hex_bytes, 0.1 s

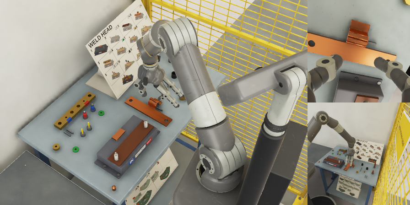R -1 1351 1224, 5 100 -2, 92 -5 -38, 52, tips 0 -39 176, 30 125 157, 0 37 178, -30 124 157. Camera 1446, 0 75 66, 100 0 0

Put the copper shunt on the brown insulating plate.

84C7F08387FF7EF8D5A87800800800800800800800800800800800800
